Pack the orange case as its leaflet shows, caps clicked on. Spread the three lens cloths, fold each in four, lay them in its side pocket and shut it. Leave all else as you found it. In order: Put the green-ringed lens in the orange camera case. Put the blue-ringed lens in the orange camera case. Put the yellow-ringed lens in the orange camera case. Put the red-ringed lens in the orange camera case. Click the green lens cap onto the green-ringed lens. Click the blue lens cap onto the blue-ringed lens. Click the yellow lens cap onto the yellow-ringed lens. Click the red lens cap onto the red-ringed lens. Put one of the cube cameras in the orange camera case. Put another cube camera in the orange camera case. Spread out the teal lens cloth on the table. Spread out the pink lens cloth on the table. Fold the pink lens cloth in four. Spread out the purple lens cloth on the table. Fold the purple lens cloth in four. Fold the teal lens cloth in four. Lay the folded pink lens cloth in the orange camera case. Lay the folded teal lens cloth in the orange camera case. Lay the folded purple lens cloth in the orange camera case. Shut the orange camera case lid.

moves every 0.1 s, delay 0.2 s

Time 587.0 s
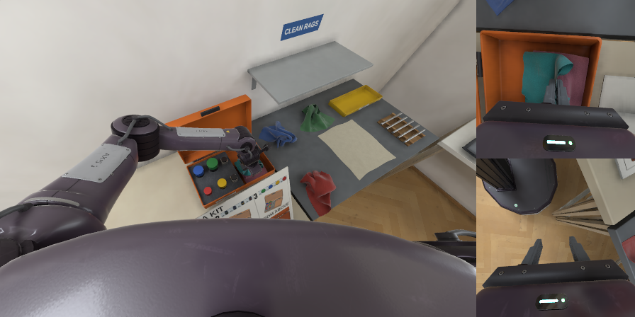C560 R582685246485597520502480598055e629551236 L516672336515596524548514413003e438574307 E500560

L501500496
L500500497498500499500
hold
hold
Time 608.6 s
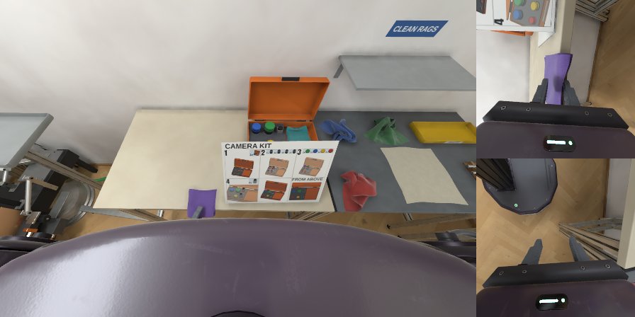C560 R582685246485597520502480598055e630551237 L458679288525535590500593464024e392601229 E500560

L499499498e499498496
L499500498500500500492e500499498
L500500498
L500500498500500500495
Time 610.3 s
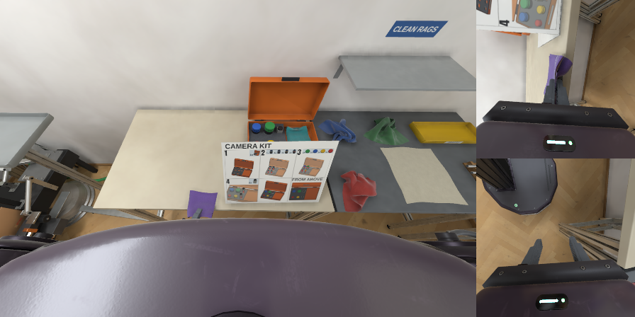C560 R582685246485597520502480598055e630551237 L458672287525546585500588453003e383592231 E500560

L491476511488500499500
L490476512488500499500
L490477513487500500500
L489479512487499500500
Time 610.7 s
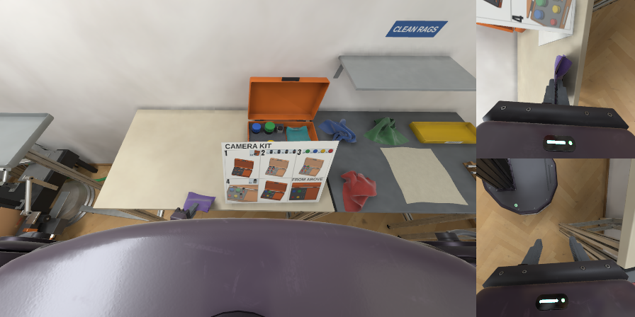C560 R583685246485597520502480598055e630551237 L455662291526561575500578437003e374577236 E500560

L487481512489496499500
L486482513491493498500
L484484513492491498500
L483486513492490498500
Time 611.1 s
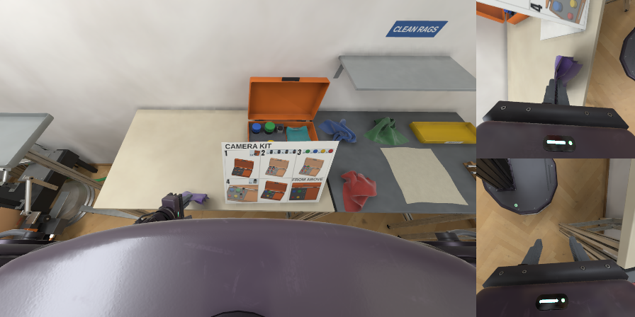C560 R583685246485597520502480598055e630551237 L450653297523573564503565424003e369561239 E500560

L483487513492490498500
L484487513492490498500
L484488512492490498500
L483488511492490498500
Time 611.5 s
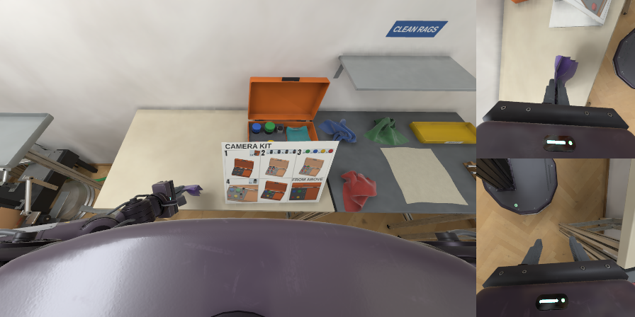C560 R583685246485597520502480598055e630551237 L443647303516580558517556419003e367549240 E500560

L483487511492490497500
L482488511492490498500
L483489510492491498500
L486490509492491498500
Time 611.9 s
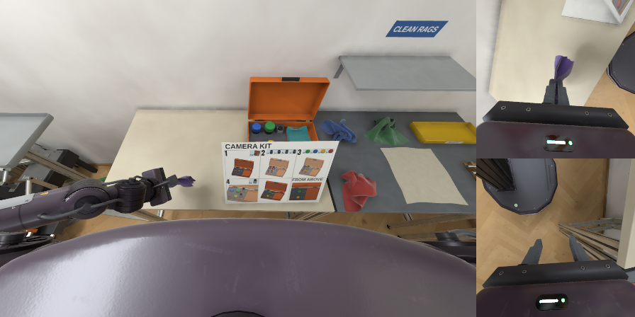C560 R583685246485597520502480598055e630551237 L435641309511586551531545417003e367545240 E500560

L488491508494493499500
L490493506495495500500
L494496503497496499500
L496497501498497499500
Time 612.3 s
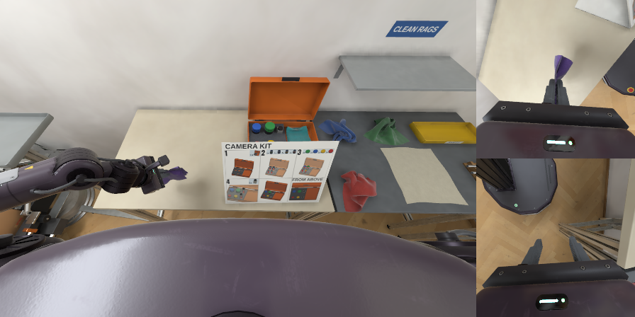C560 R583685246485597520502480598055e630551237 L429637314507590543542536417003e367547242 E500560

hold
hold
hold
hold
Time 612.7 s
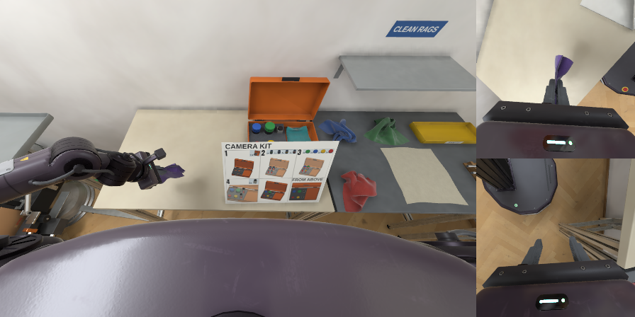C560 R583685246485597520502480598055e630551237 L428636315506591540545533417003e367547242 E500560

hold
hold
hold
hold
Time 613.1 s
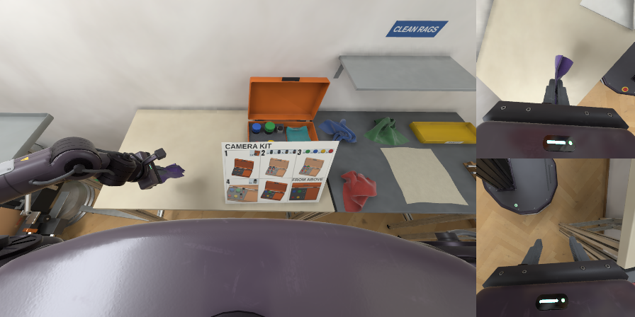C560 R583685246485597520502480598055e630551237 L428636315506591540545534417003e367547242 E500560

B502500497
B509500489
L501500499 B520501477
B530501465
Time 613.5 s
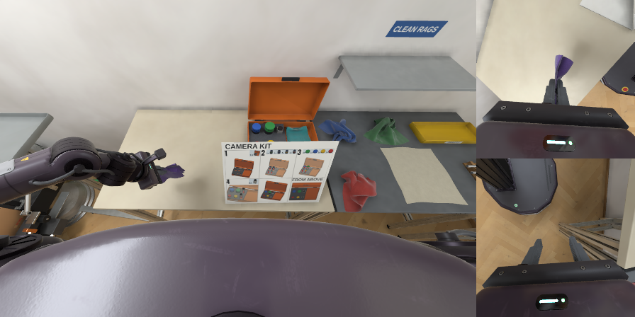C560 R583685246485597521502480598055e630551237 L428636315506591541545534417003e368547245 E500560

B538500456
L500501504 B545500448
B550500442
B553499438
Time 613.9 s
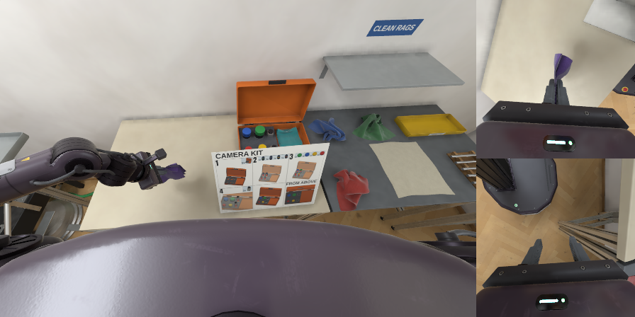C560 R583685247485597521502479598055e631551237 L428636315507591541545534417003e368548249 E500560

B554499437
B552499438
B549499442
B544500448
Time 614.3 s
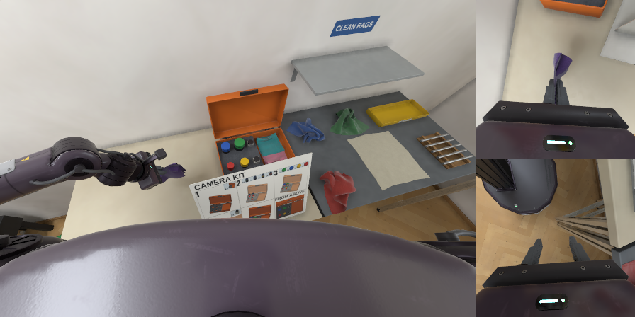C560 R583685246485597520502480598055e630551236 L428636315506591540545533417003e368548248 E500560

B537500456
B529500465
B520500476
B510501488
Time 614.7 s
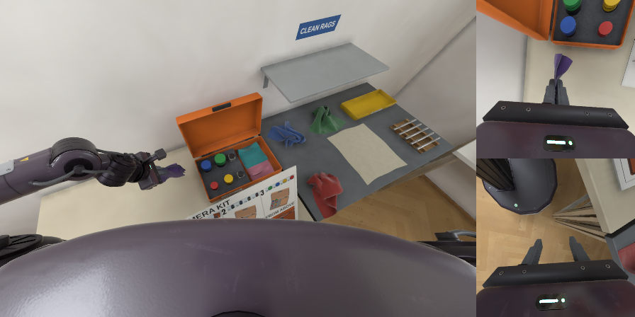C561 R583685245485597520502480598055e630551235 L428636314506591540545533417003e368547244 E500560

hold
L498499497501500500500
hold
L500500501
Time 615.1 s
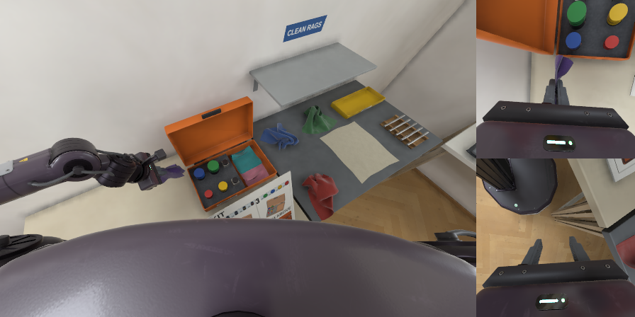C560 R583685245485597520502480598055e630551236 L428635314506591540545534417003e367547241 E500560

hold
hold
hold
hold
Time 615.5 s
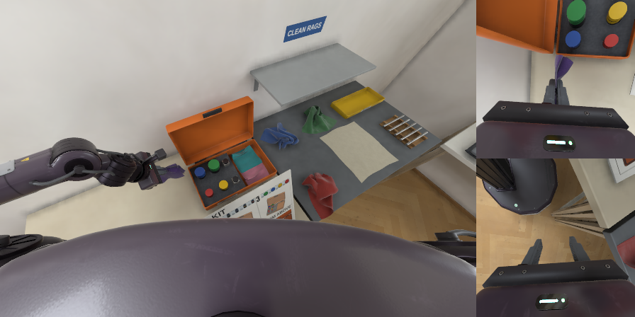C560 R583685246485597520502480598055e630551237 L428636315506591541545534417003e367548242 E500560

hold
hold
hold
L503499500
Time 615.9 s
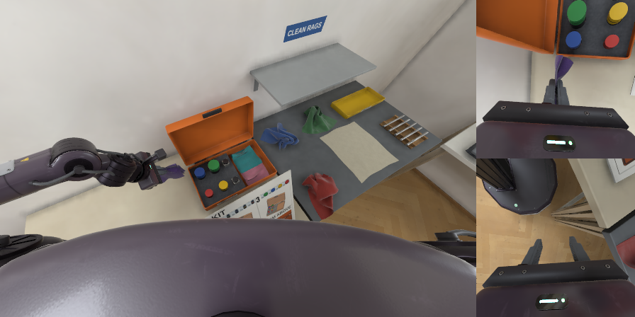C560 R583685246485597520502480598055e630551237 L428636315506591541545534417003e367547242 E500560

L506498501
L512497501
L518496502499500500500
L525495503
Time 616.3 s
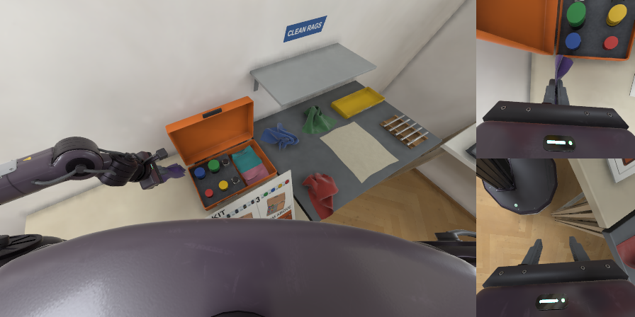C560 R583685246485597520502480598055e630551237 L430635315506591541545534417003e368551244 E500560

L531495504499500499500
L536494504498499499500
L537493504e524532548
L536494505499500500500e523511550
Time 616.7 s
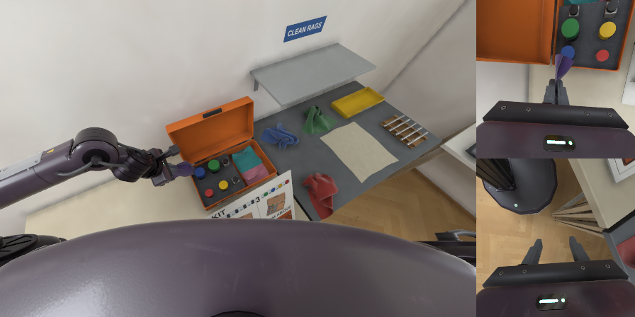C560 R583685246485597520502480598055e630551237 L442633317507592539545532417003e373568257 E500560

L533495505498500499500e522491549
L533496504497500499500e522484548
L535498505497500499500e526484546
L538500506496500498500e530486542
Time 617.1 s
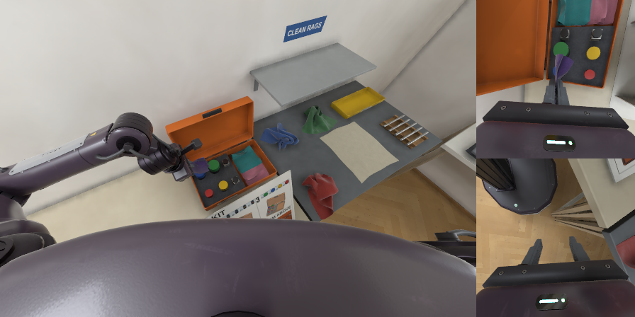C560 R582685246485597520502480598055e630551237 L458631319508593537546529416003e383567279 E500560

L539501507496500497500e532487536
L539502507496500497500e532486532
L539502507496500497500e533484529
L539501507496500497500e533483526
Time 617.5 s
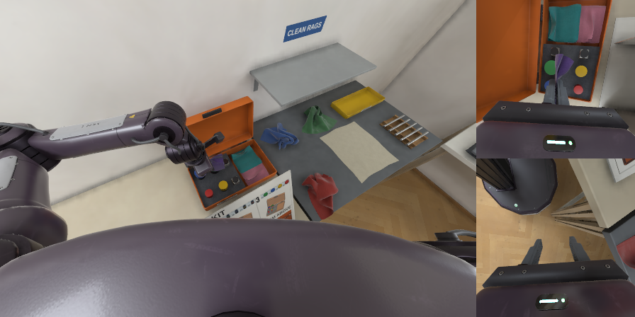C560 R582685246485597520502480598055e630551236 L475631322510594531547523415003e397561296 E500560

L539501507496501497500e534483522
L538502507496501497500e534488518
L537502507496500497500e533497514
L535504506495500497500e530506510
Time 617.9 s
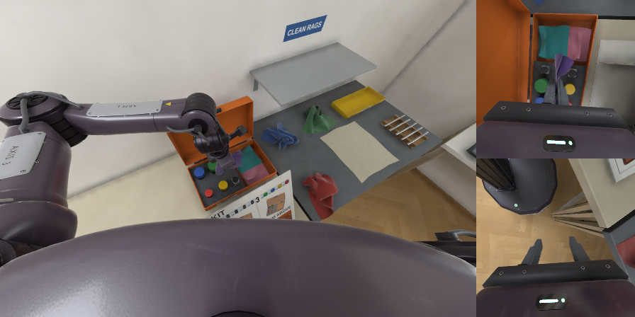C560 R582685246485597520502480598055e629551236 L493633326514596525547516413003e413554306 E500560

L532507504494500496500e526508507
L528510501493500496500
L524512500493500495500
L522512499493500495500
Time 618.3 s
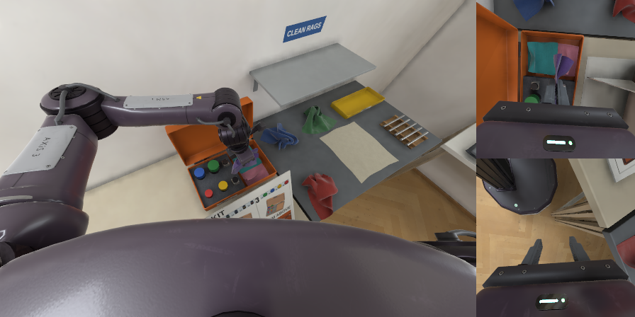C560 R582685246485597520502480598055e629551236 L508636329518597517548506413003e424557310 E500560

L519512499494500496500
L515513499495500497500
L509514498496500497500
L504515498497500498500
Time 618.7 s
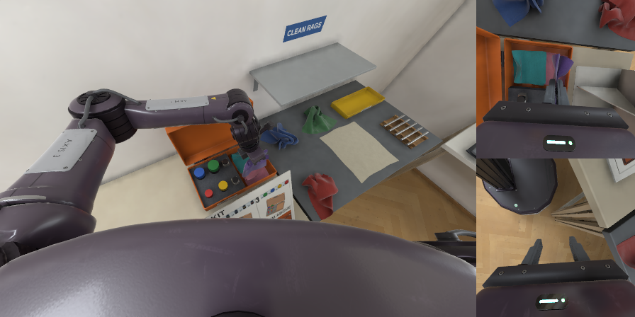C560 R582685246485597520502480598055e629551236 L518641329524597507548494413003e431562310 E500560

L500515500497500498500
L497514502
L495513505499500499500
L494512508
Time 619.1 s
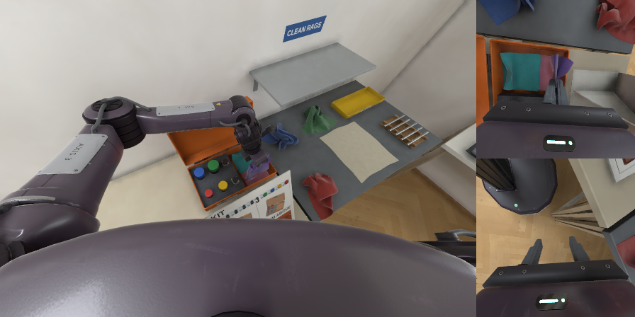C560 R582685246485597520502480598055e629551236 L520648329527596502548488413003e431566309 E500560

L493511510
L492510511
L492510511500500499500
L493510511
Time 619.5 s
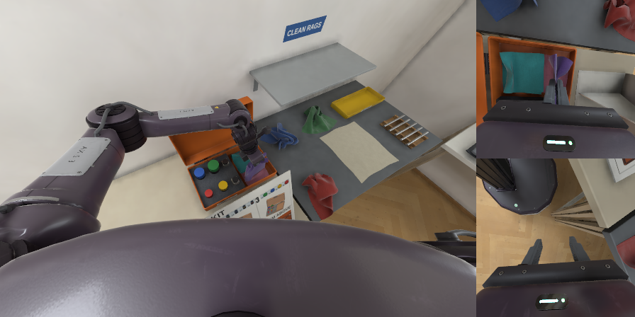C560 R582685246485597520502480598055e629551236 L517654333527596501548488413003e431568308 E500560

L492511511
L493511511e505500501
L493511511
L492510511502500501500
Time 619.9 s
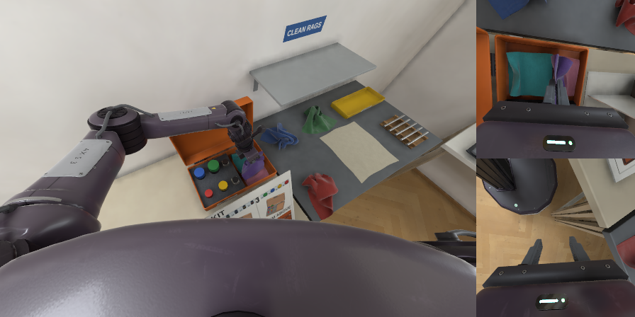C560 R582685246485597520502480598055e629551236 L514659339528596501548487413003e431569308 E500560

L492511510503500502500
L492512510504500502500
L493512511504500502500
L493510510504499502500
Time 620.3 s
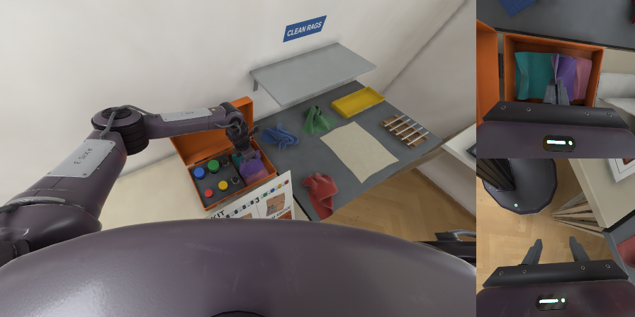C560 R582685245485597520502480598055e629551236 L511664344526597504548490413003e433570308 E500560

L494509509503499501500
L495506506502500501500
L497503503
L498501501501500500500
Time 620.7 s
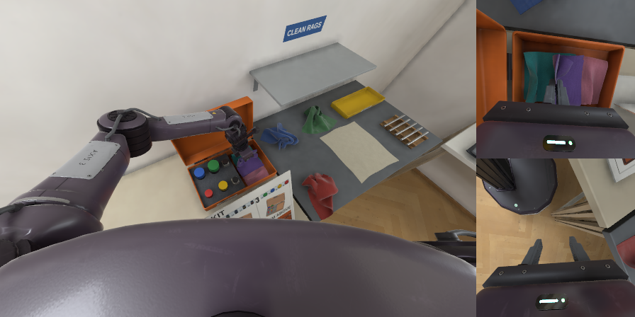C560 R582685245485597520502480598055e629551236 L509669349523597508549496413003e434571308 E500560

hold
hold
hold
hold
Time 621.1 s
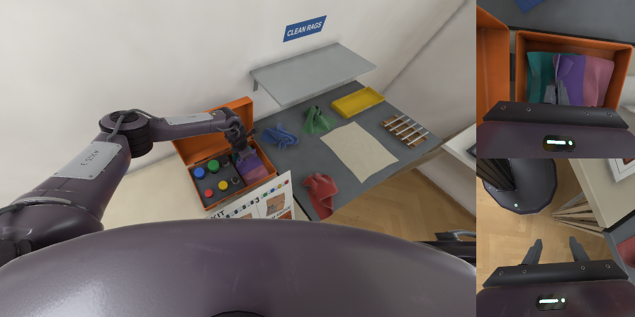C560 R582685245485597520502480598055e629551236 L508670349523597509548497413003e434572308 E500560

hold
hold
L498498499
hold
L499499499
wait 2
L498501501
L497502503
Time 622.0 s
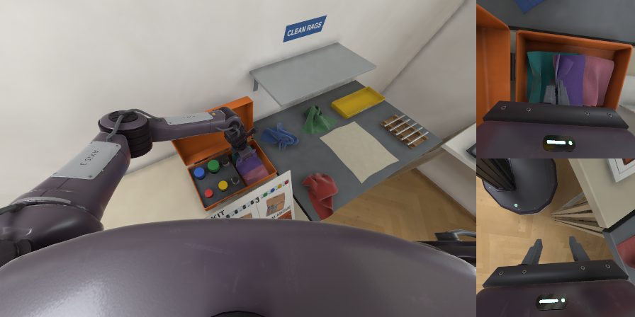C560 R582685245485597520502480598055e629551236 L508670349523597509548497413003e434572308 E500560

L497502504501500500500
L497502503501501501512
L498501501
L499499500500500500500
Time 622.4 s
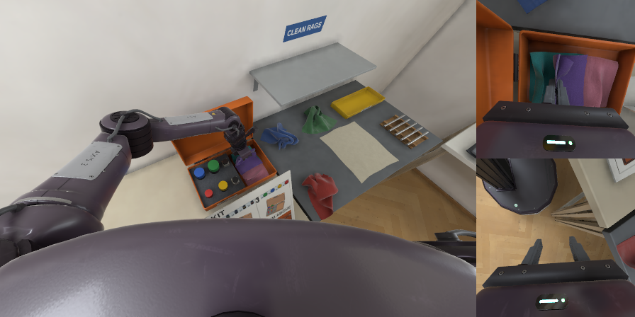C560 R582685245485597520502480598055e629551236 L507671351522597510548498412003e435572307 E500560

hold
L499499499500500500519
L498499500501500500500
L498498501
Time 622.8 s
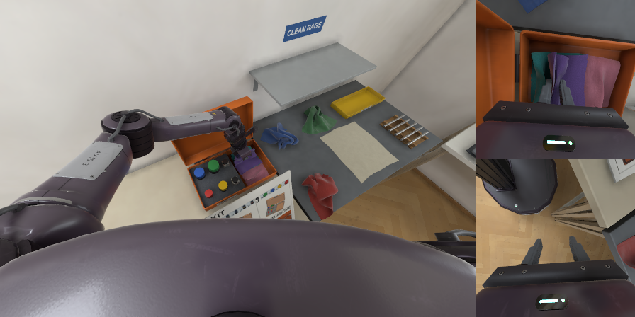C560 R582685245485597520502480598055e629551236 L507671351522597510548498412029e435572308 E500560

L497497503502500501500
L496496505504500502500
L495495506505500503500
L494493508506500503500
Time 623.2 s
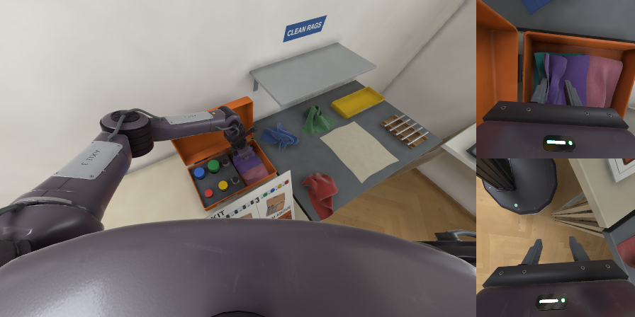C560 R582685245485597520502480598055e629551236 L506670353521597513548502412034e435571308 E500560

L494490508507500503500
L494487507508500504500
L497481502507500504500
L499477497506500503500e498486504
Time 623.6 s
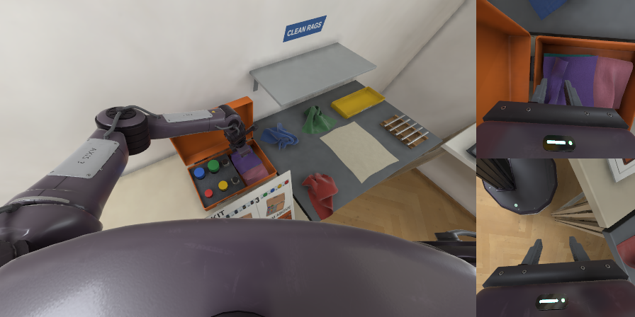C560 R582685245485597520502480598055e629551236 L504666357515596523547514413034e433569308 E500560

L499476493505500501500
L496476491505500500500
L493477489506501498500
L491479487506502496500
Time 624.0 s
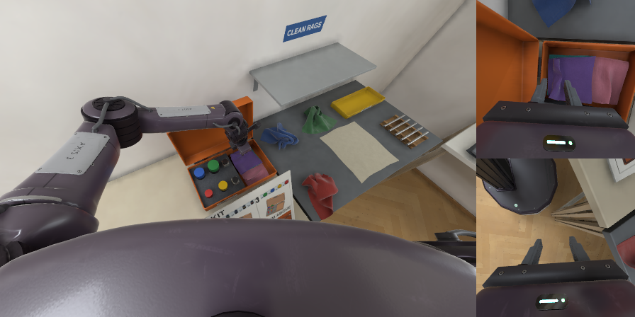C560 R582685245485597520502480598055e629551236 L503656355513594531547522415034e428563309 E500560

L489480486505502495500
L489480487505502495500
L491482488505502496500
L492486490504501497500
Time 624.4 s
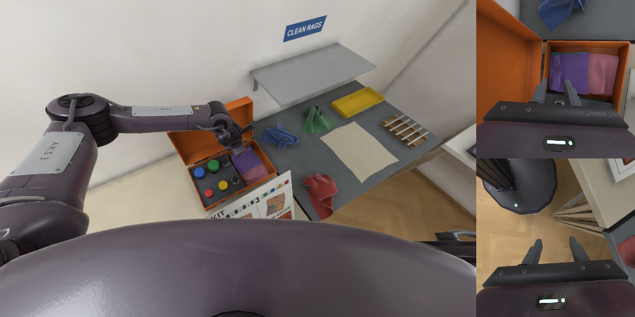C560 R582685245485597520502480598055e629551236 L500647349520590539546526415034e416560306 E500560

L494489492503501497500e487493495
L495491493502501498500
L496493495502500499500
L497496497501500499500
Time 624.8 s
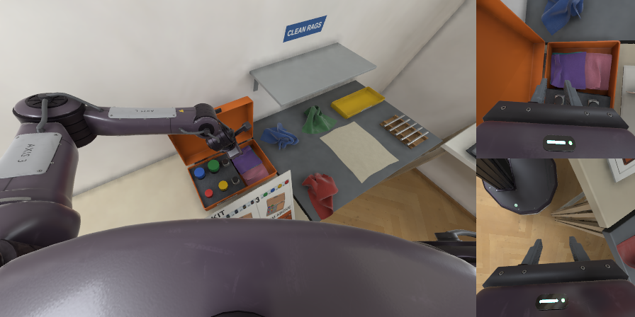C560 R582685246485597520502480598055e629551236 L497642346524587543546529416034e409557304 E500560

hold
hold
hold
L501502500500500500473
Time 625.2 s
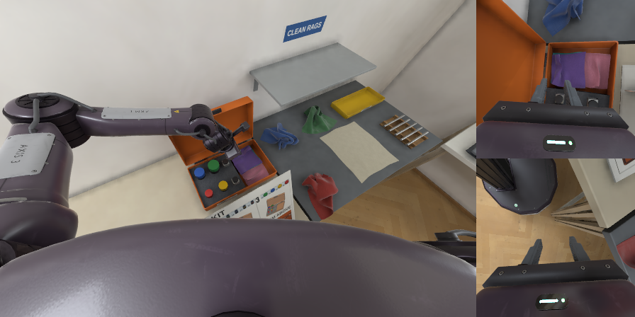C560 R582685246485597520502480598055e629551236 L497641345525586544546529416034e408557303 E500560

L504505501499500501500
L508511503497499502500
L511516505496499502500
L515520507495499503500
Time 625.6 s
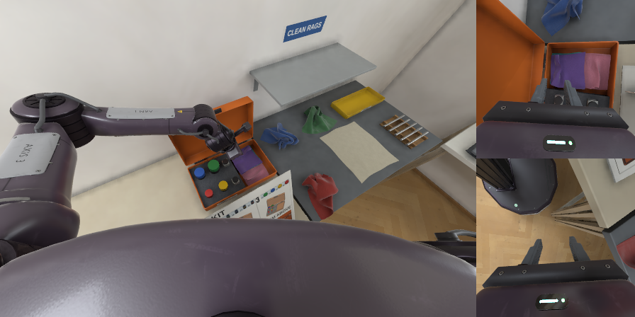C560 R582685246485597520502480598055e630551237 L499644347524588542546528416034e412558305 E500560

L518524509493498504500
L520526509493498504500
L519525509494498504500
L516524508494499503500
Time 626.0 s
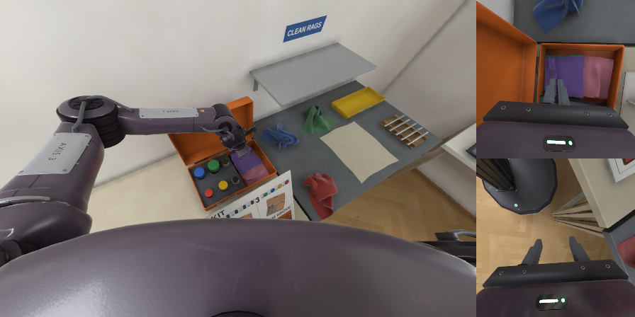C560 R582685246485597520502480598055e629551236 L507654350518593534547522414004e426564309 E500560

L512523506495499502500
L505521504497499501500e522508499
L500518502498500500500
L498514502499500499500
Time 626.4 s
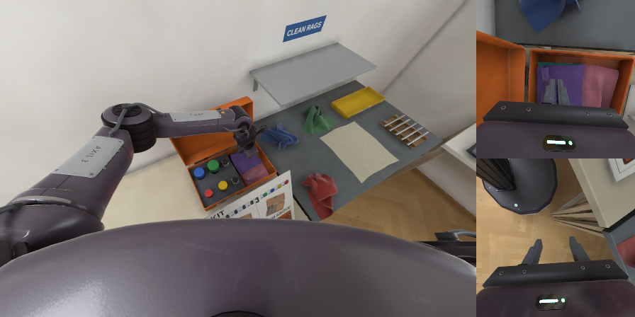C560 R582685245485597520502480598055e629551236 L512665354514595526547517414004e439569309 E500560

L497510502
L496507503
L497504504
L496502505
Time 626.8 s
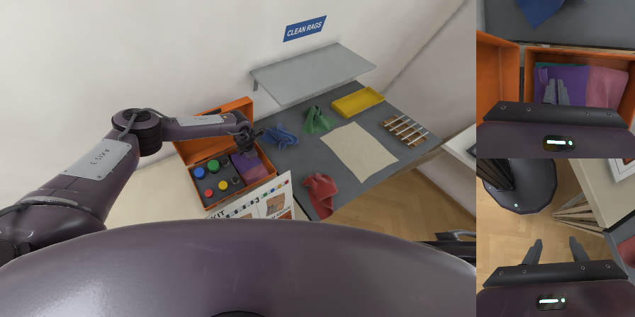C560 R582685245485597520502480598055e629551236 L512671355514596525547516413004e441571308 E500560

L495501507
L494501508
L494500508
L494499507501500500500
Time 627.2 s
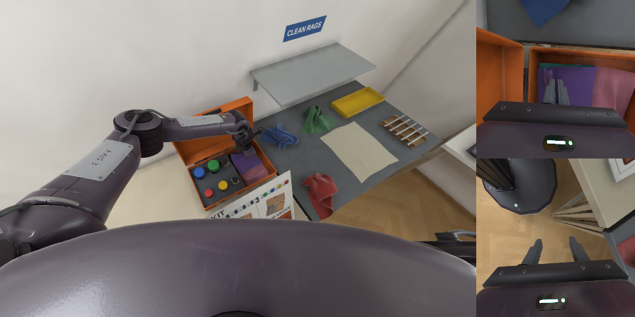C560 R582685245485597520502480598055e629551236 L510672359514596525547516413004e441571308 E500560

L495498507
L496497505501500501500
L497495504
L497493502501500500500
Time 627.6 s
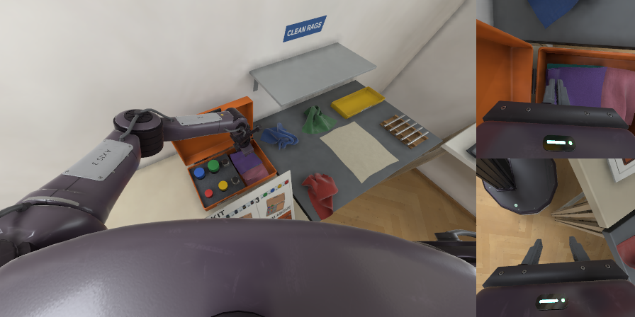C560 R582685245485597520502480598055e629551236 L508671362514595526547517414004e442571308 E500560

L498492500502500500500
L499489498502500501500
L500487497502500501500
L499484495502500501500
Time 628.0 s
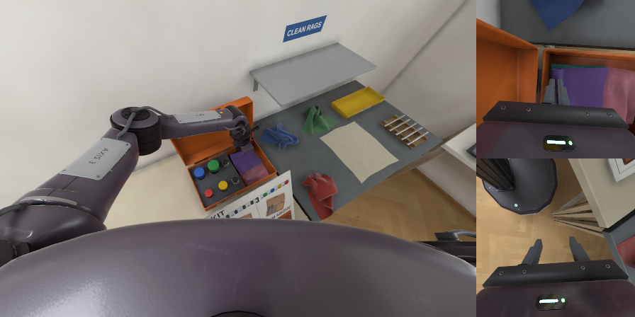C560 R582685245485597520502480598055e629551236 L508668362513595528547519414004e440569309 E500560

L497483493503500500500e492489503
L494482490504501499500
L490480486504501497500
L487477483504501496500
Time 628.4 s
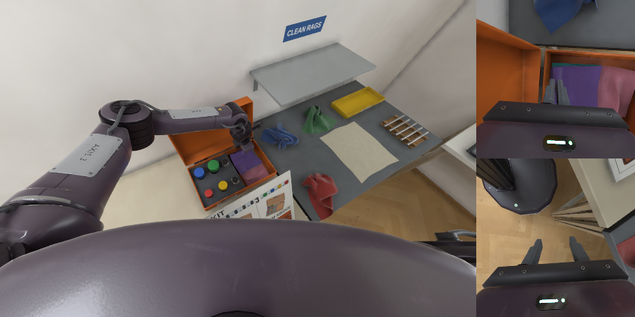C560 R582685245485597520502480598055e629551236 L507661360513594533546524415004e434565310 E500560

L486474481505502496500
L487475481505502496500
L487477482505502496500
L489479484504501496500
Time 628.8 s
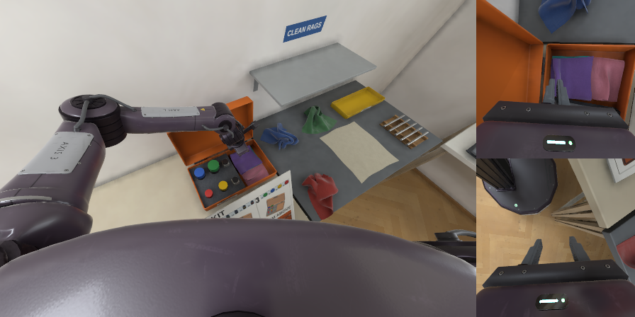C560 R582685245485597520502480598055e629551236 L502650352519590539546527415004e419561307 E500560

L490482486503501497500
L492486489503501498500e485492495
L494489492502501498500
L496494495
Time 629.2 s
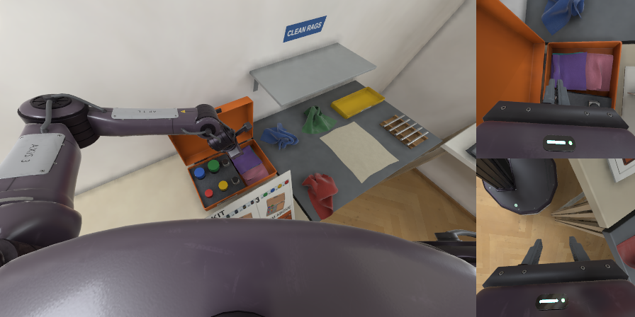C560 R582685246485597520502480598055e629551236 L497642346524586544546530416004e409557304 E500560

L498498498
hold
hold
L496499497501500499500
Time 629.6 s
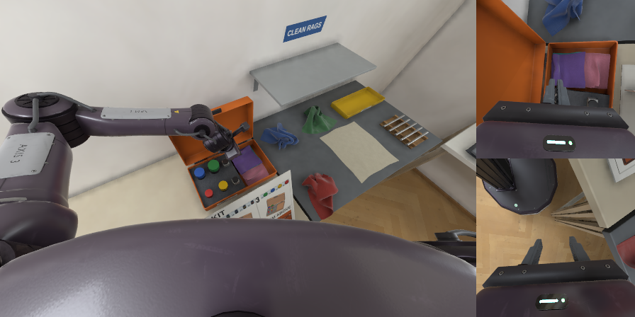C560 R582685246485597520502480598055e629551236 L497641345525586544546529416004e408556303 E500560

L492498495502501498500
L485497492502501496500
L479496489503502495500
L474494487504502493500
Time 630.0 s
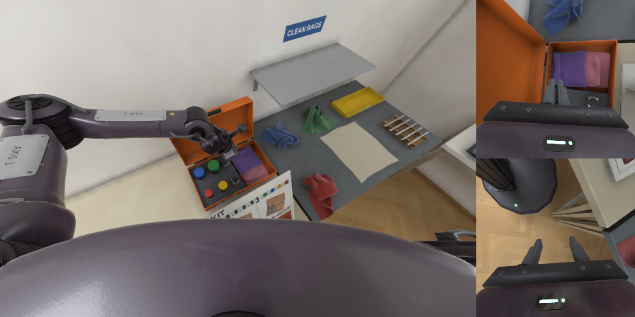C560 R582685246485597520502480598055e629551236 L493640343528584545546530416004e402556300 E500560

L471493485504503492500
L470493483504503492500e460497459
L471493483505503492500e465495457
L471493484505503492500
